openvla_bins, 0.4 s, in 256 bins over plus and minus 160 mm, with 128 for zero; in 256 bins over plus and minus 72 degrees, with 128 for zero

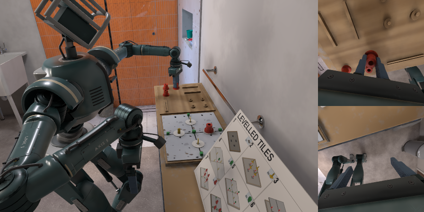R -72 213 697, 4 88 46, 1 46 -89, 110. L 110 -135 1424, 6 88 46, -44 44 -78, 26. Base. Camera 635, -5 -89 -46

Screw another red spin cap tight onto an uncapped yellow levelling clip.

128 128 128 128 128 128 255 134 147 71 127 104 116 39 128 128 128
